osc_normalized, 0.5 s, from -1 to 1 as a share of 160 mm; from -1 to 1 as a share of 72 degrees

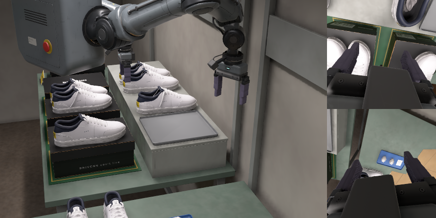R 331 -489 433, 0 0 -100, 0 -100 0, 94. L 446 186 307, 0 0 -100, -51 -86 0, 94. Base. Camera -806 -1258 1004, 66 63 -42, 69 -72 0

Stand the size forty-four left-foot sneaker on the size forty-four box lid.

[0.000, 0.000, 0.000, 0.000, 0.000, 0.000, -1.00, 0.474, -0.579, -0.014, -0.001, 0.000, -0.015, -0.99, 0.000, 0.000, 0.000]
